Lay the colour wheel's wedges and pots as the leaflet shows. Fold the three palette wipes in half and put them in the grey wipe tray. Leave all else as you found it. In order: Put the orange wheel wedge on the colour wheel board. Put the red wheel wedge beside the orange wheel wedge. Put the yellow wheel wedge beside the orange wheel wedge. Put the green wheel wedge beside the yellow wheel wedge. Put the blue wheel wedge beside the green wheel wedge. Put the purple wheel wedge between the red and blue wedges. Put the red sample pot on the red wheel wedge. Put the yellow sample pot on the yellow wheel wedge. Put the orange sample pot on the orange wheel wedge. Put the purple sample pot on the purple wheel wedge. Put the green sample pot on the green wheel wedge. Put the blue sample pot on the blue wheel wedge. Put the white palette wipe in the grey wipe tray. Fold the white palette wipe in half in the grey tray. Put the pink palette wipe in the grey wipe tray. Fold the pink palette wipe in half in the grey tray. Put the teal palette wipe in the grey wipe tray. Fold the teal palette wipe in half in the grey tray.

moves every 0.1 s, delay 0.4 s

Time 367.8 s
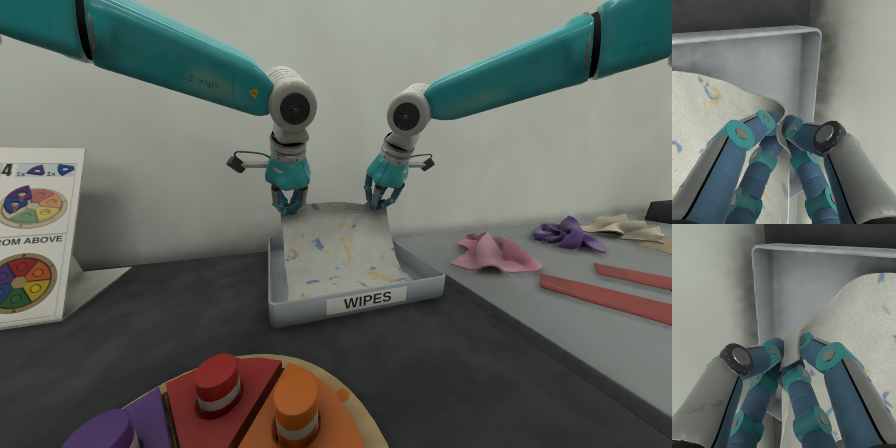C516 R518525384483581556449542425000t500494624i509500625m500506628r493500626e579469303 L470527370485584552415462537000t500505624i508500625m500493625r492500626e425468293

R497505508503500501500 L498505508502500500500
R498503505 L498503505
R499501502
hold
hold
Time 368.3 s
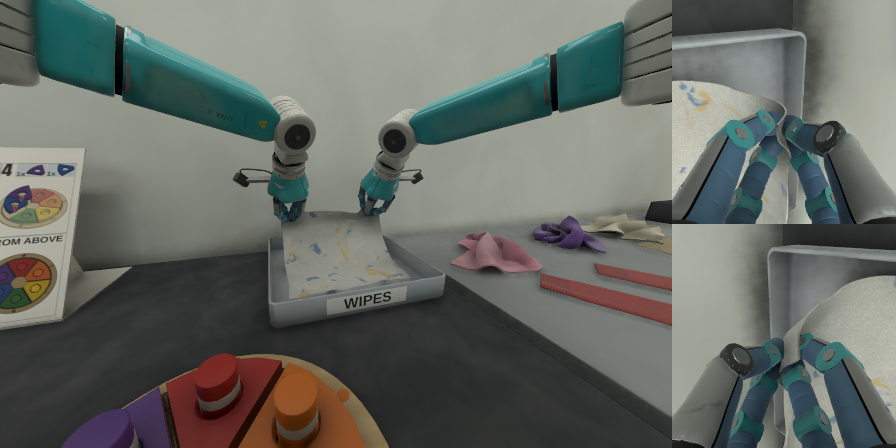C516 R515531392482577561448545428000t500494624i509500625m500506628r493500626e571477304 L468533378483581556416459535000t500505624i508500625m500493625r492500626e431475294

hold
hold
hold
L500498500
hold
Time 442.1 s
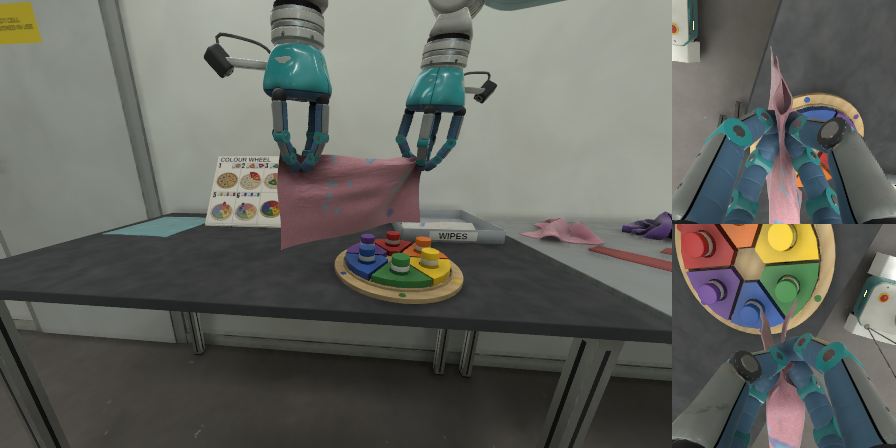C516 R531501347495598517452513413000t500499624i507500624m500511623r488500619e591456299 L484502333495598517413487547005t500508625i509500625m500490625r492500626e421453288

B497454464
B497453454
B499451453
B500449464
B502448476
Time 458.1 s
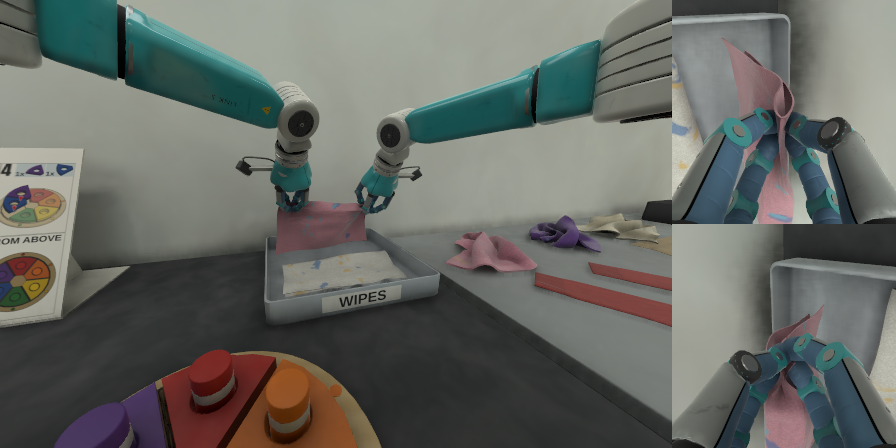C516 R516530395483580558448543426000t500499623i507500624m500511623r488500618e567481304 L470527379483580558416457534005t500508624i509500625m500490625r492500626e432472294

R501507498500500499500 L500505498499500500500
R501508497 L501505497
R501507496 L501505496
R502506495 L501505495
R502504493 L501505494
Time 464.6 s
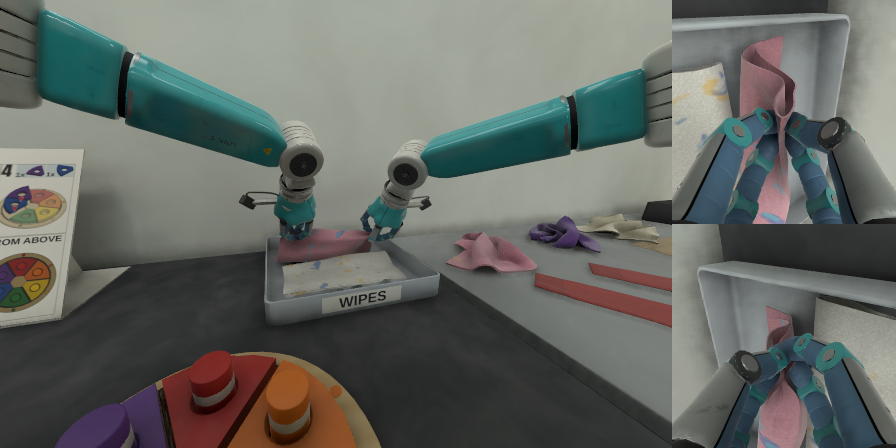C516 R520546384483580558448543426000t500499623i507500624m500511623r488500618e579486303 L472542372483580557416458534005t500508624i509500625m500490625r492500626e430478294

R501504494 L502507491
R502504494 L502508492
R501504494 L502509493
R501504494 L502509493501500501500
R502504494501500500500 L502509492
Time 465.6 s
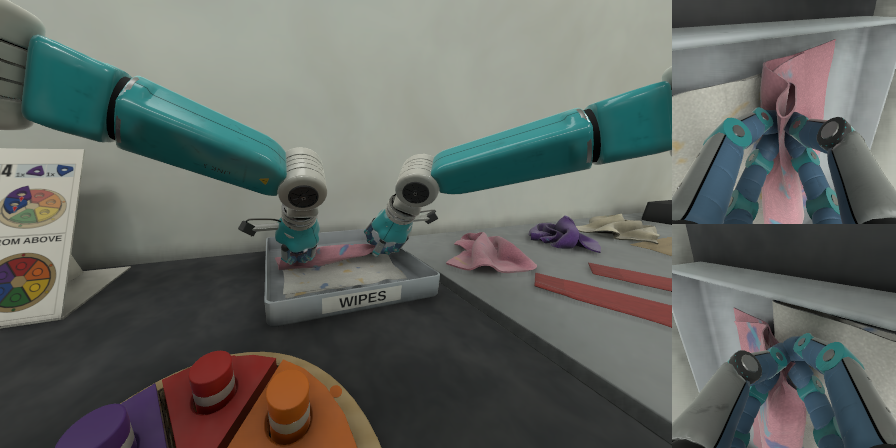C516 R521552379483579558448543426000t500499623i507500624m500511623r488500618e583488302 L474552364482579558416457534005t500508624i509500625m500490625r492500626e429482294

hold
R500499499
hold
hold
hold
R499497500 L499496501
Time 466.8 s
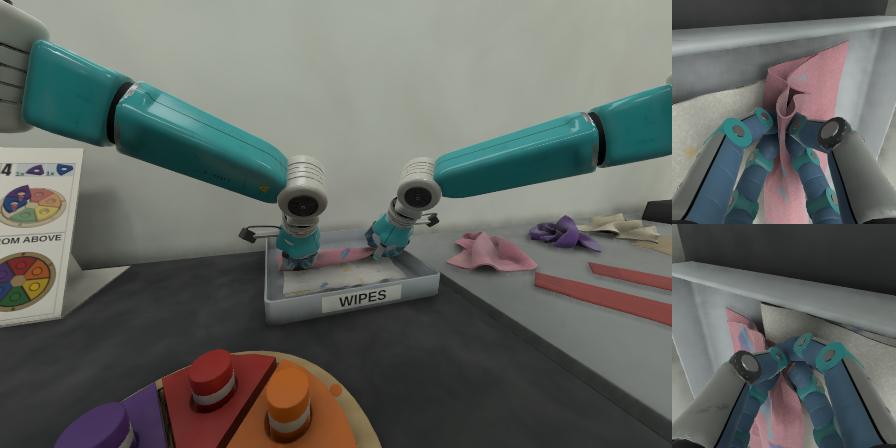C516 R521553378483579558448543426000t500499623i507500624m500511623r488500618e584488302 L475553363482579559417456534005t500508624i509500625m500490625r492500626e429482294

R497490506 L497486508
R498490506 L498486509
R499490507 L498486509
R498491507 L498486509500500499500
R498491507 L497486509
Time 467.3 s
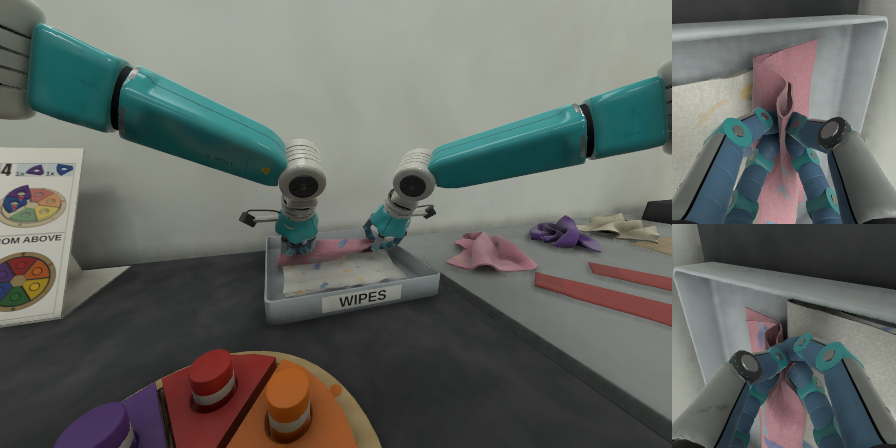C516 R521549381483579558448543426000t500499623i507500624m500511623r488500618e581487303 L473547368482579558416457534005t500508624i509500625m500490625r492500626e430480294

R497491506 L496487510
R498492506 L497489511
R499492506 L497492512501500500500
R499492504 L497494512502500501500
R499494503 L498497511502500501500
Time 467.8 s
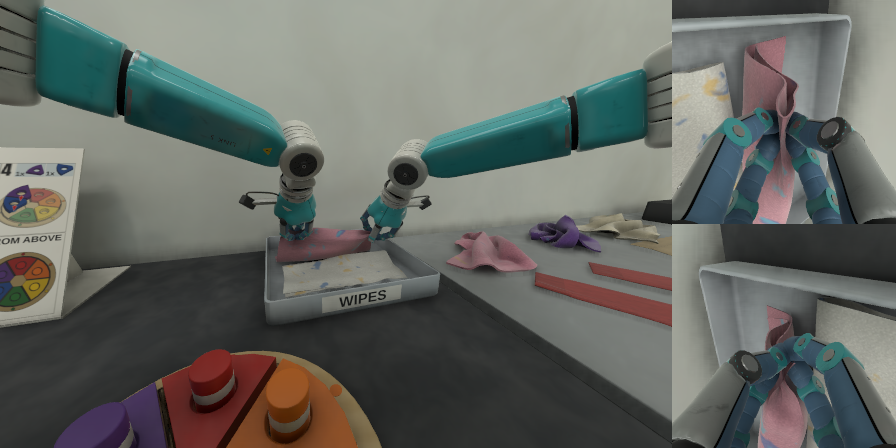C516 R519544385483579558448543426000t500499623i507500624m500511623r488500618e578485303 L472541373483580558416457534005t500508624i509500625m500490625r492500626e431478294

R499496502 L498498509502500500500
R499496501 L499498506502500500500
L499498504
hold
hold
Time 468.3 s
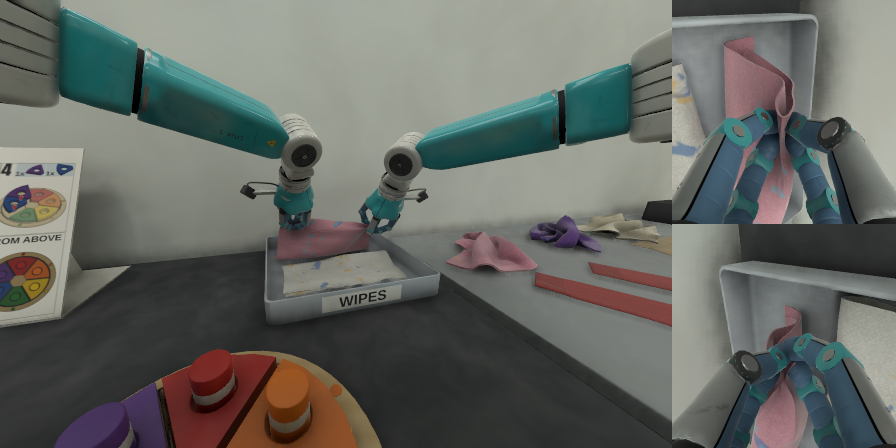C516 R518541388483579558448543426000t500499623i507500624m500511623r488500618e575485304 L470538380482579559416456533005t500508624i509500625m500490625r492500626e435479294

R500498500
hold
hold
hold
R501499498 L500500499
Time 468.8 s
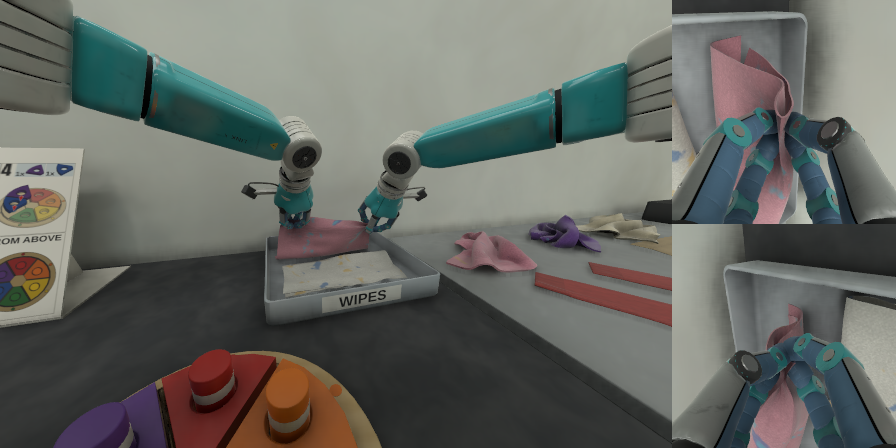C516 R518541389483579558448543426000t500499623i507500624m500511623r488500618e574484304 L470538382482578560417456532005t500508624i509500625m500490625r492500626e436480293

R501500498 L500502498
R502502497499500500500 L501505496
R501503496 L501506494
R501503495 L501506492
R502503493 L502506490
R502504493 L502506490
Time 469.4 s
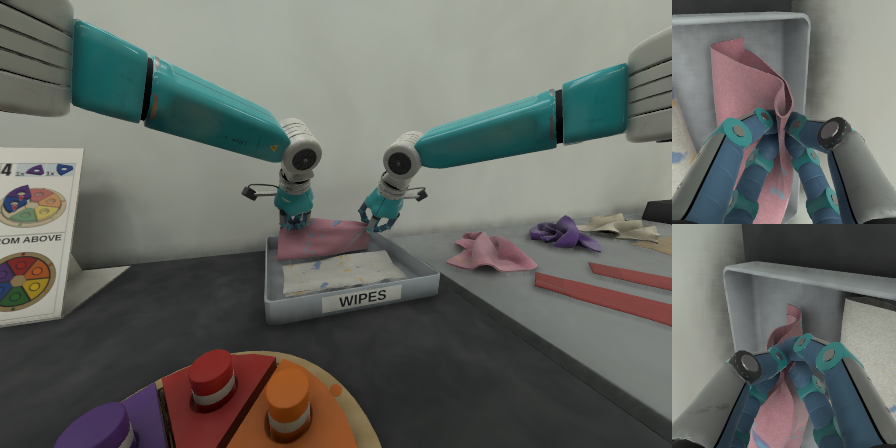C516 R518541389483579558448543426000t500499623i507500624m500511623r488500618e575485304 L470539382482578560417456533005t500508624i509500625m500490625r492500626e436480293

R502505493e504499500 L502507491
R502505493 L502507492
R502505493 L502507492
R502506493 L502507491
R501506493 L501508491
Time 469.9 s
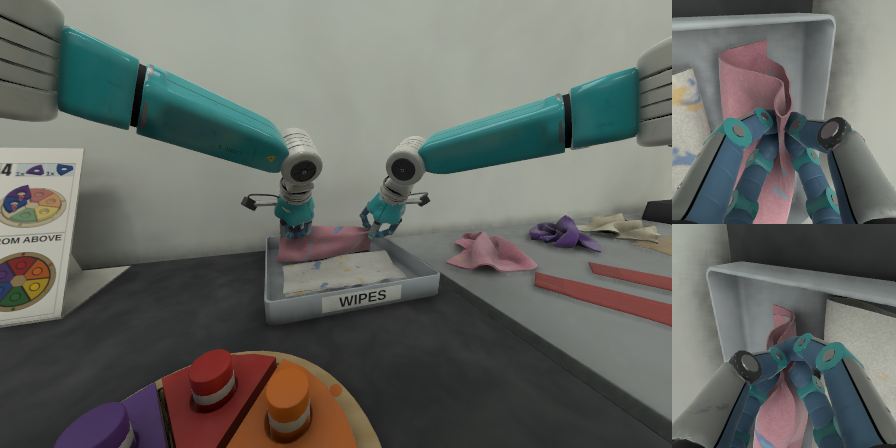C516 R519544386483580558448542426000t500499623i507500624m500511623r488500618e577485304 L471543378482578560417456532005t500508624i509500625m500490625r492500626e434481294

R501505493501500500500 L502508492
R502505493 L502507492
R502505493 L503507491
R502505493 L502507492
R502506492 L502507492
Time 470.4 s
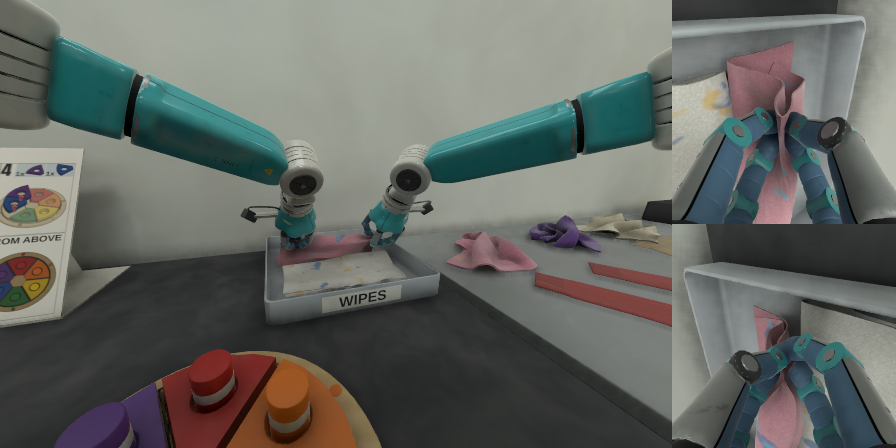C516 R520548383483580558448542426000t500499623i507500624m500511623r488500618e580486303 L472548374482578560416456532005t500508624i509500625m500490625r492500626e432482294

R502505493501500501500 L502506493
R501503495 L501504494
R501501497 L501503495
R500500498
hold
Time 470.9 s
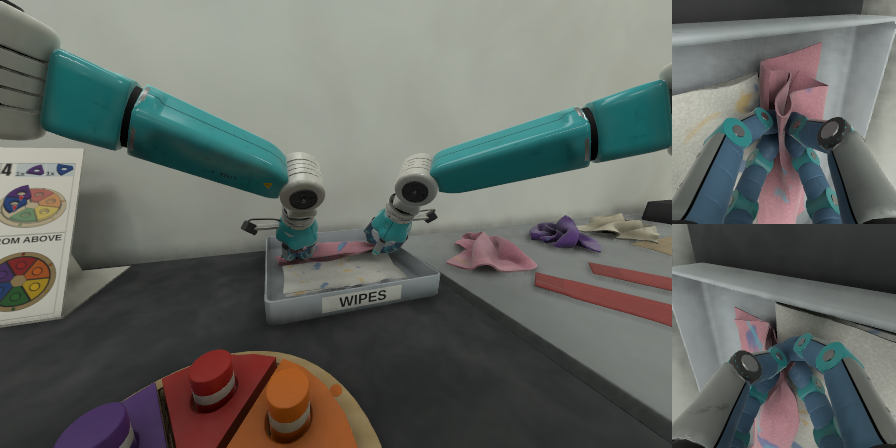C516 R521552379483579558448543426000t500499623i507500624m500511623r488500618e582487302 L473552370482578560417456533005t500508624i509500625m500490625r492500626e431484294

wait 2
L500498498
L500499496
L500499494
L501499492500501501500
L501499491
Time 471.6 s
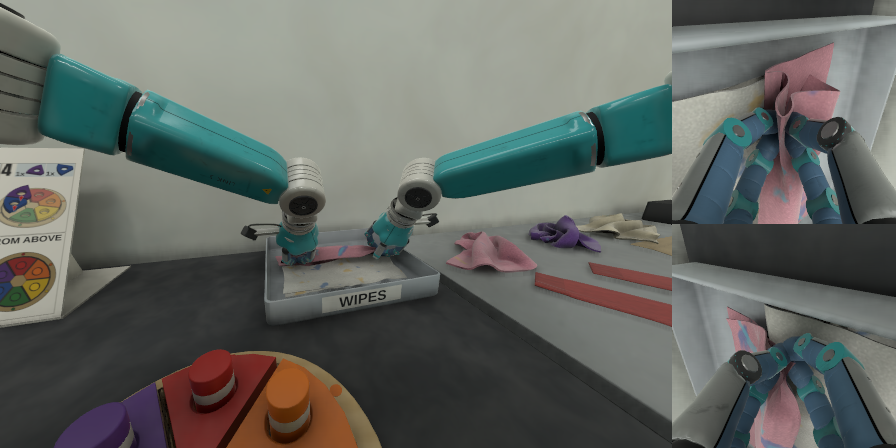C516 R521553379482579559448543426000t500499623i507500624m500511623r488500618e584488302 L473554369482578560416456533005t500508624i509500625m500490625r492500626e431484294

L501499492e499494500
L501499493e499496500
L501499495
L500499497
hold
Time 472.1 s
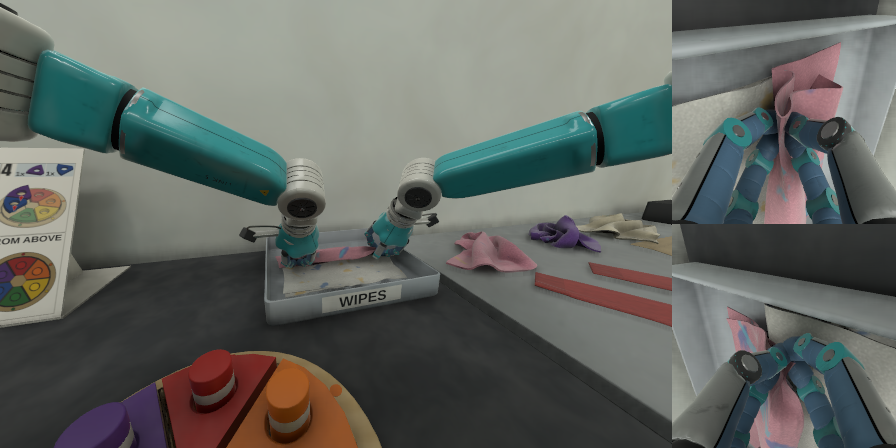C516 R521553379482579559448543426000t500499623i507500624m500511623r488500618e584488302 L474554366482578561417455533005t500508624i509500625m500490625r492500626e429484294

hold
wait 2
L500496500
R500497500 L500494500
R500495501 L500491500
R499494502 L500488500500499499500
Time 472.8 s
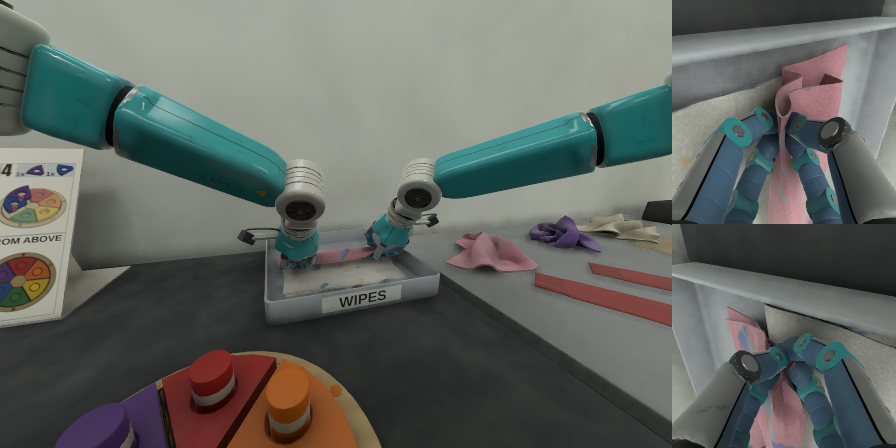C516 R521553379482579559448543426000t500499623i507500624m500511623r488500618e584488302 L474554364482578560417455533005t500508624i509500625m500490625r492500626e429483294

R499494502500500499500 L500486501
R499494502 L499486501499500500500
R500495502 L499486501499500500500
R499495503 L499487502
R499494504 L499491505
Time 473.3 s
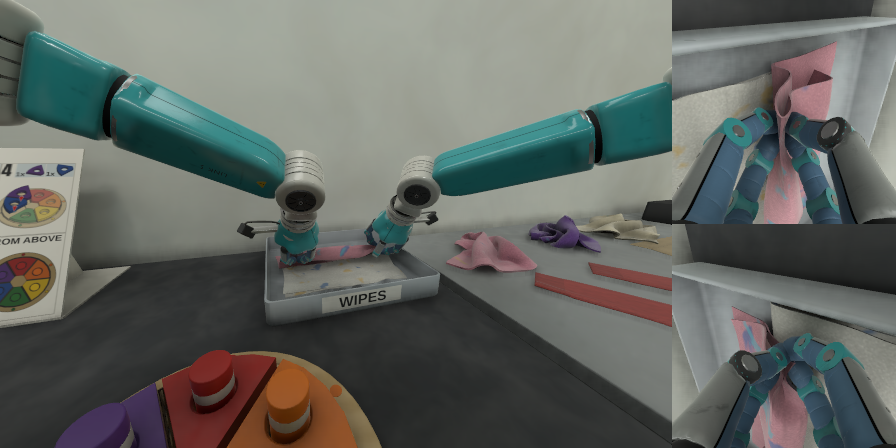C516 R521552379482579559448543426000t500499623i507500624m500511623r488500618e583488302 L474551364482578560416456533005t500508624i509500625m500490625r492500626e429481294

R498493504 L497495509
R498493504 L497498510
R498493504 L497499511
R499494505 L497499511
R499494504 L497499511
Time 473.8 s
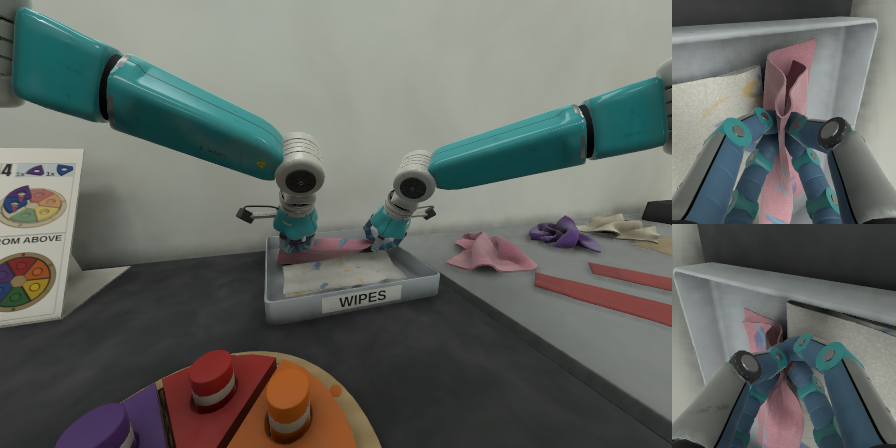C516 R521549381483579559448543426000t500499623i507500624m500511623r488500618e582487303 L473546367482578559416456533005t500508624i509500625m500490625r492500626e428478294

R499495503499500500500 L497499510
R499495503 L497498510
R499496502 L498498507
R500497501 L499499505
R500497500
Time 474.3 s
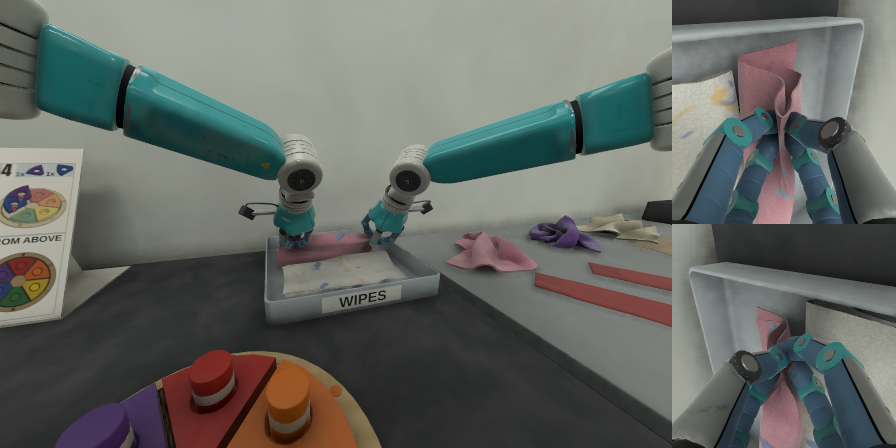C516 R520547384483579559448543426000t500499623i507500624m500511623r488500618e579486303 L471546373482579559416456533005t500508624i509500625m500490625r492500626e430480294

hold
hold
hold
R500498500 L500495500500500499500
R500496501 L500492501
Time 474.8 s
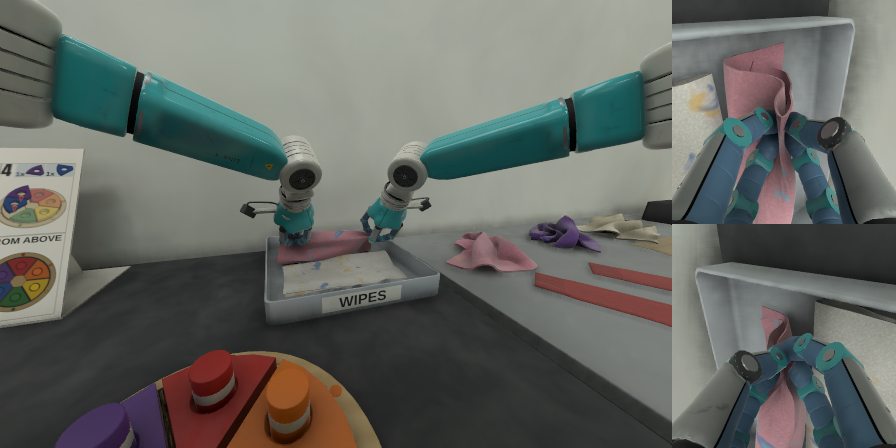C516 R519546385483580558448543426000t500499623i507500624m500511623r488500618e578486303 L471546376482579559417456533005t500508624i509500625m500490625r492500626e433482294

R499494502 L500488502
R499493503 L500486502
R499492504499500500500 L499483503
R498492504 L499483504
R498492504 L499487507
R499492504 L499492510
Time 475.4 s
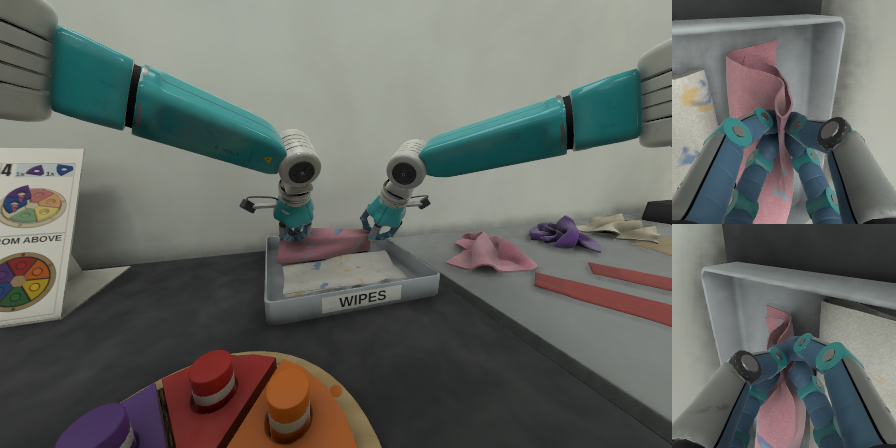C516 R519545386483580558448543426000t500499623i507500624m500511623r488500618e577485303 L471543377483579559416457533005t500508624i509500625m500490625r492500626e432481294

R500494503 L499495509501500500500
R499496501 L499497506502500501500
hold
L499499500
hold
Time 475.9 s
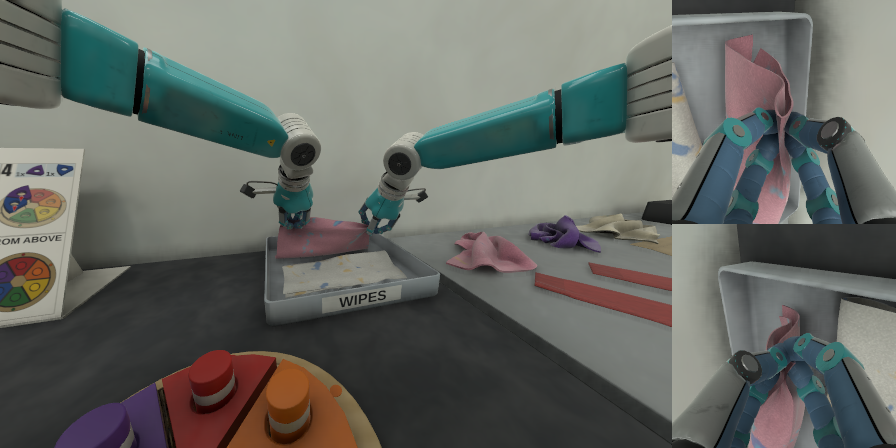C516 R519541389483580557448542426000t500499623i507500624m500511623r488500618e574484304 L470537381483579559416457533005t500508624i509500625m500490625r492500626e434478294

hold
hold
hold
hold
L501500498
R501499499 L501502497
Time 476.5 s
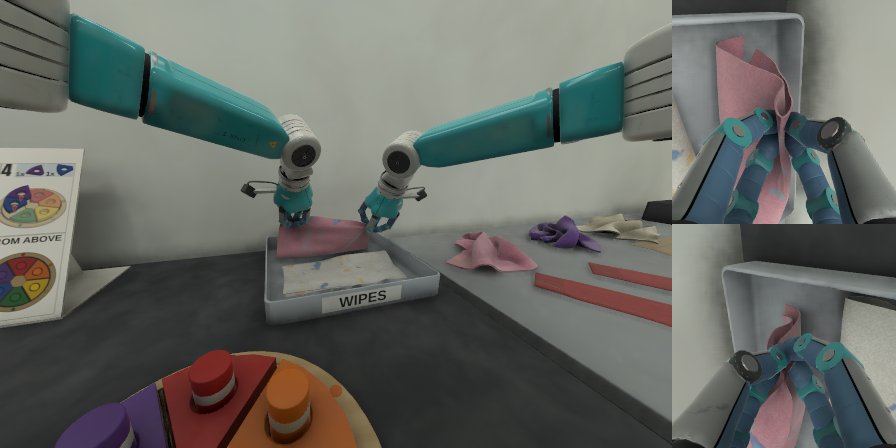C516 R518541389483580557448542426000t500499623i507500624m500511623r488500618e574484304 L469537382482578560417456532005t500508624i509500625m500490625r492500626e436479294

R501500498501501499500 L501504494
R501501497 L501505492499500500500
R501501495 L502505491
R502502494 L503504489499500499500
R502503494 L502503488
R501503494 L501503489499500500500
R501504494 L502504490
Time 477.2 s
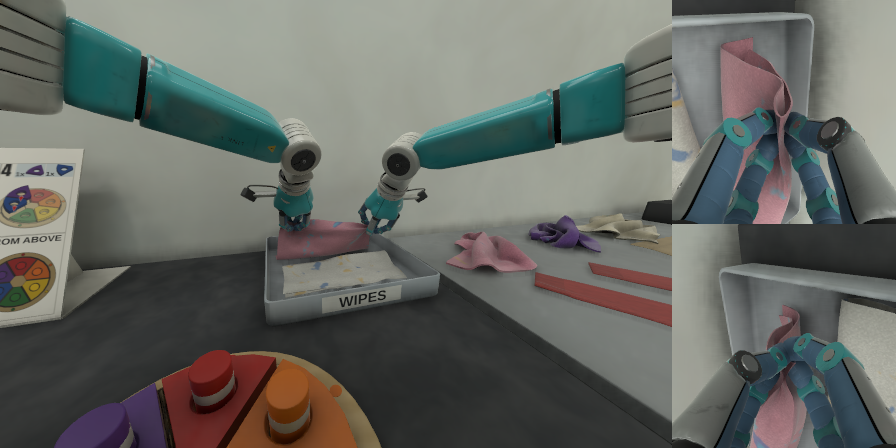C516 R519542389484580558448543426000t500499623i507500624m500511623r488500618e574484304 L470539381482578560417456533005t500508624i509500625m500490625r492500626e435480294

R502504494 L503505489499500500500
R502504493 L502505489
R502504493 L502505490499500500500
R502505493 L502506491
R502505494 L502506491499500499500
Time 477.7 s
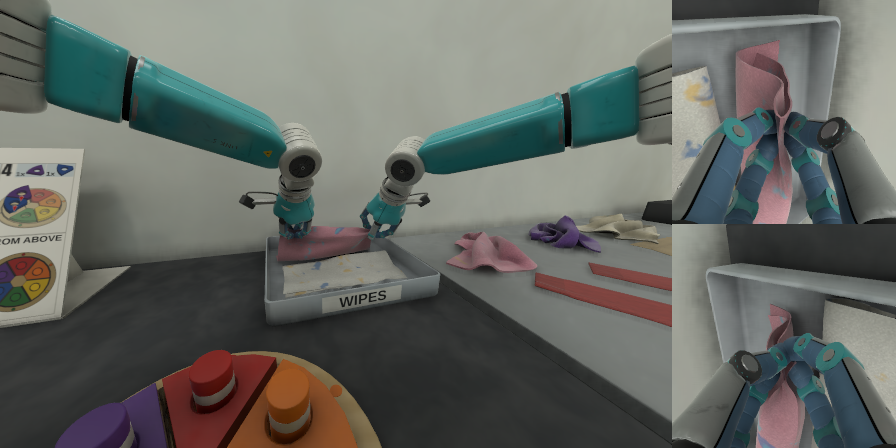C516 R519544386484580558448543426000t500499623i507500624m500511623r488500618e577485303 L471542375483579559416457534005t500508624i509500625m500490625r492500626e432479294

R501505494 L501507492
R501505493 L501509494499500500500e502502500
R502506493e504500499 L502510495
R502506494 L502509495
R501505494 L501509495
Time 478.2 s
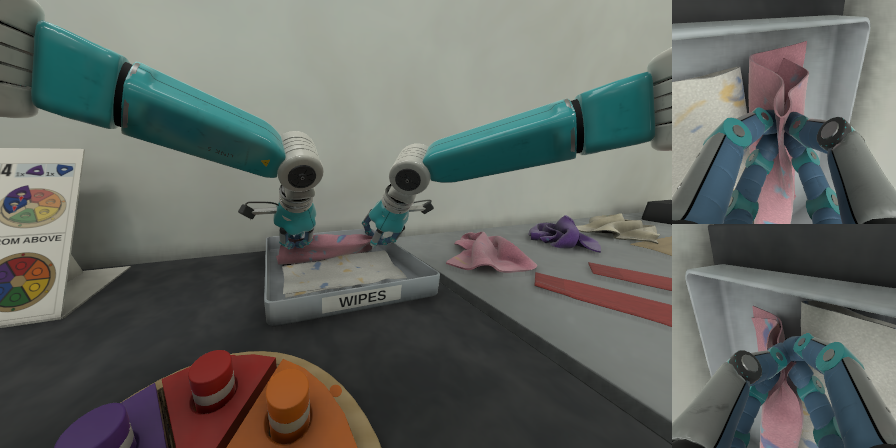C516 R520548383484580558448543426000t500499623i507500624m500511623r488500618e580486303 L472546370483580557416458534005t500508624i509500625m500490625r492500626e429480294

R501505494 L501508495499500500500
R502503495 L501505496
R501502496 L500503497
L500501498
hold
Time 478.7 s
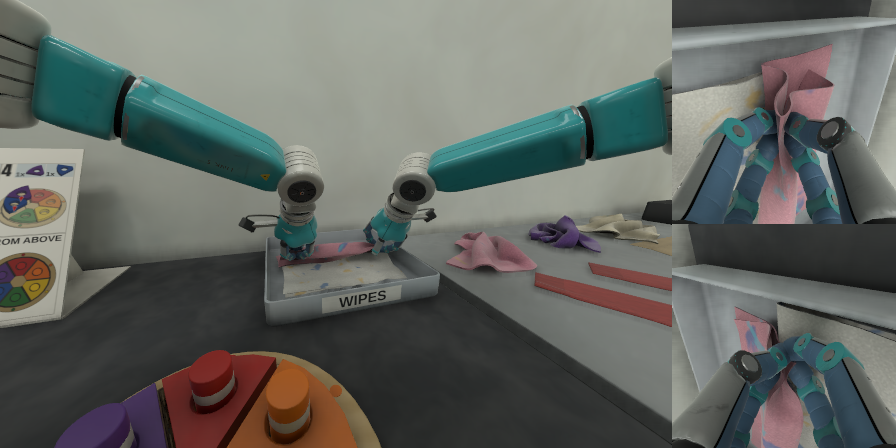C516 R521551380484580558448543426000t500499623i507500624m500511623r488500618e582487303 L473552368483581557416458535005t500508624i509500625m500490625r492500626e430482294

hold
hold
R499498499t500515489i477500484m500478486r511500494
Rt500503495i490500492m500489493r505500499
R499498499t500488500i505500498m500502499r497500503
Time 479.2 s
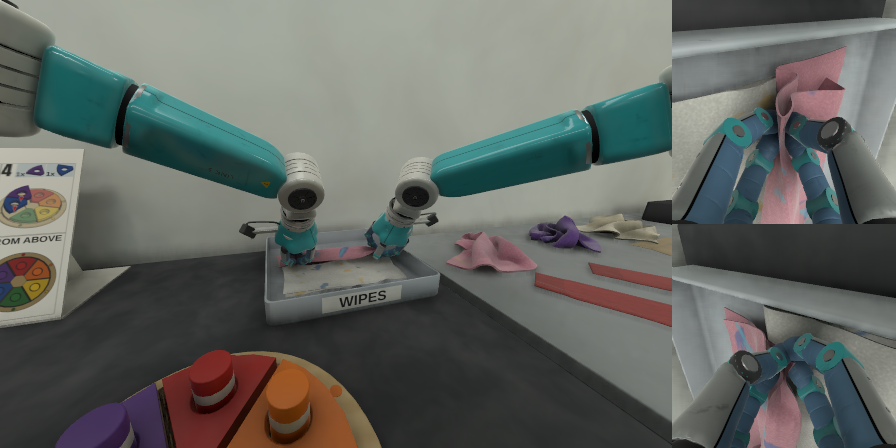C516 R522553379484580558448543426000t500499623i507500624m500511623r488500618e583488302 L473554367483581556416459535005t500508624i509500625m500490625r492500626e430483294

R499498499t500487500i510500500m500507501r494500505
R499498499t500484500i511500500m500508501r494500504
R499498499t500489500i508500501
Rt500495500i503500500m500503500r499500500
R499499499
Rt500501500
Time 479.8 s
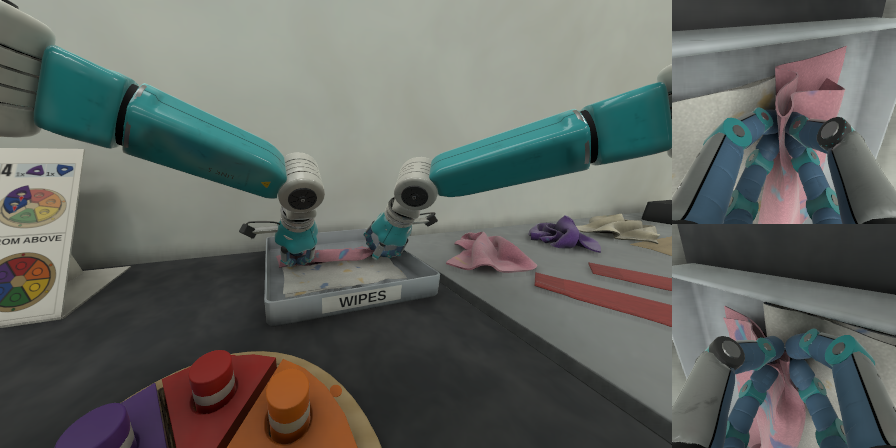C516 R521553379484580558448543426012t500488623i513500622m500514622r484500622e582488302 L473554367483581556416459535005t500508624i509500625m500490625r492500626e430483294

hold
hold
R501497497
R501495496
R502492495
R502490493
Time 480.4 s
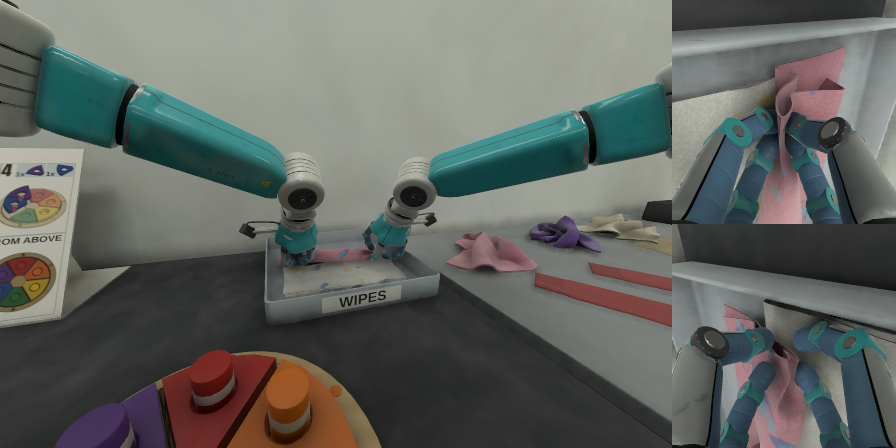C516 R521553378484580558448543426023t500482623i518500623m500518623r482500623e582488302 L473554367483581556416459535005t500508624i509500625m500490625r492500626e430483294

R502489492
R502489491
R502488491
R502487491
R502485490
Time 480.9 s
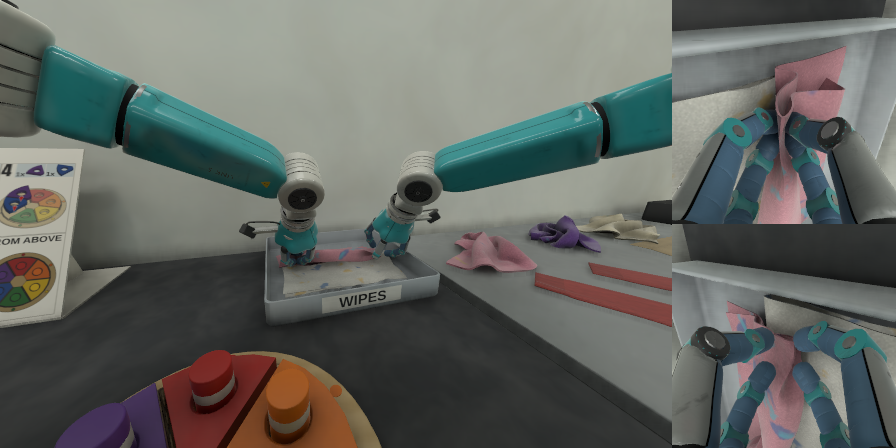C516 R522550376484580558448543426023t500482623i518500623m500518623r482500623e584486302 L473554367483581556416459535005t500508624i509500625m500490625r492500626e430483294

R503482489
R503479487
R503477486
R503477487
R503477487
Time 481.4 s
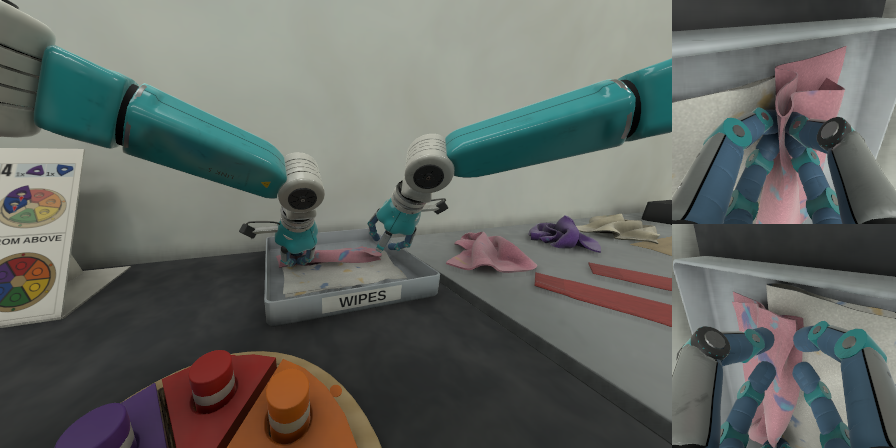C516 R523544371484580558448543426023t500482623i518500623m500518623r482500623e589482301 L473554367483581556416459535005t500508624i509500625m500490625r492500626e430483294

R503480489
R503483491
R501489493
R501492495 L500499500
hold
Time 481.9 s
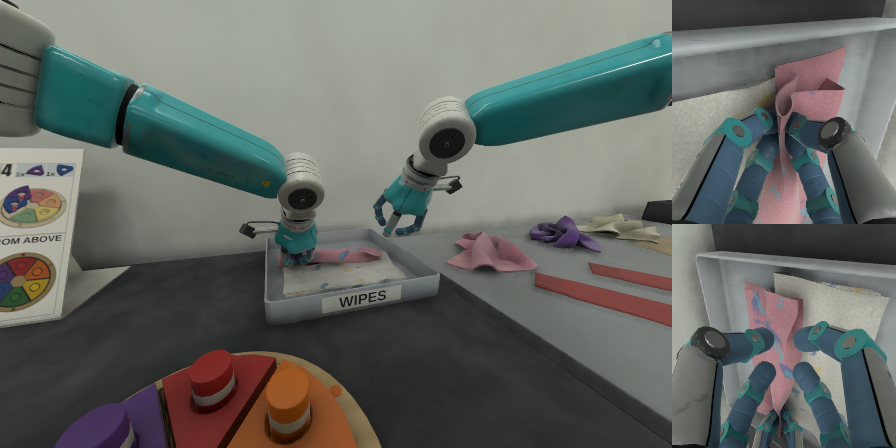C516 R525533365484580558448543426023t500482623i518500623m500518623r482500623e595475299 L473554367483581556416459535005t500508624i509500625m500490625r492500626e430483294

R500497499
hold
hold
R500498499 L500498497
L500497496501500500500
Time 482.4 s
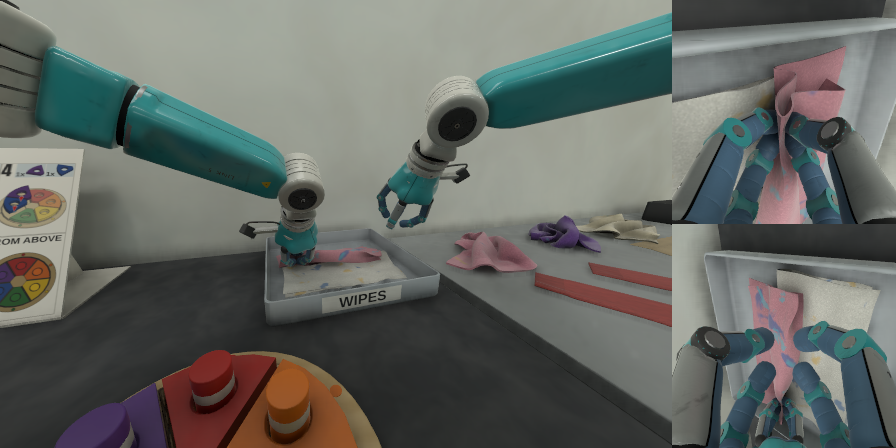C516 R525529362484580558448543426023t500482623i518500623m500518623r482500623e597472298 L473554367483581556416459535005t500508624i509500625m500490625r492500626e430483294

L499496495
L499495494501500500500
L499494493
L499495492502500500500
L500499493
L501502493502500501500
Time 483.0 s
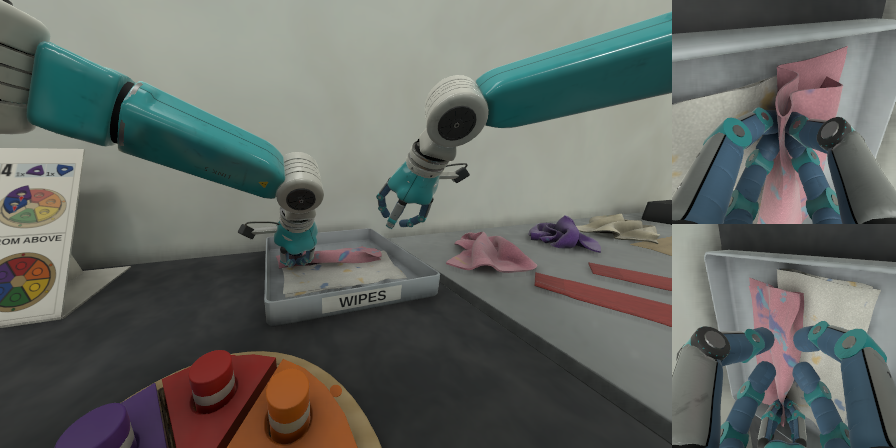C516 R525528362484580558448543426023t500482623i518500623m500518623r482500623e597472298 L473553365484581557416458535005t500508624i509500625m500490625r492500626e429482294

L502504494502500501500
L502504494502500501500
L501503496
L501501497501500500500
hold
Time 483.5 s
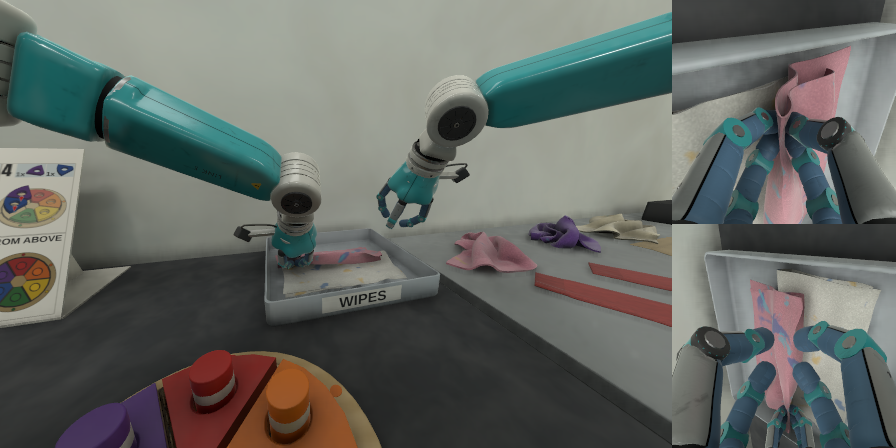C516 R525529362484580558448543426023t500482623i518500623m500518623r482500623e597472298 L474553362483579559416457533005t500508624i509500625m500490625r492500626e427481294

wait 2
L499498500
L499497501
L498496503
L498496505
L498495506
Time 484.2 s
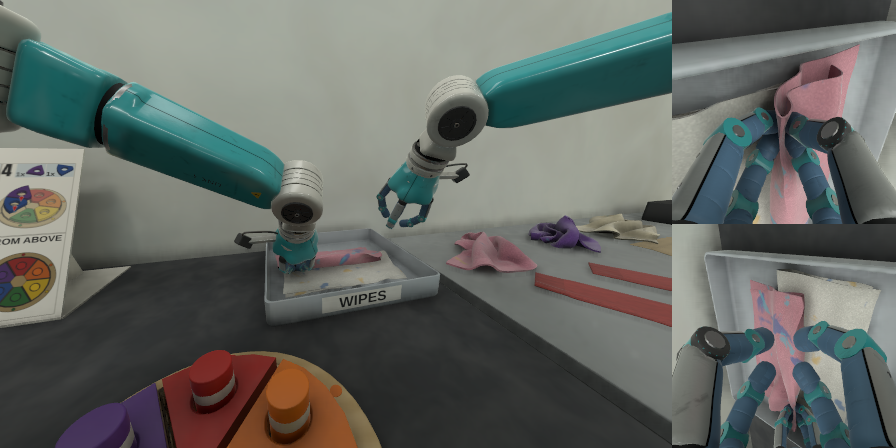C516 R525529362484580558448543426023t500482623i518500623m500518623r482500623e597472298 L474555361483578561417456533005t500508624i509500625m500490625r492500626e427482294

L498495505
L498496506
L497497507
L498498506
L498498506
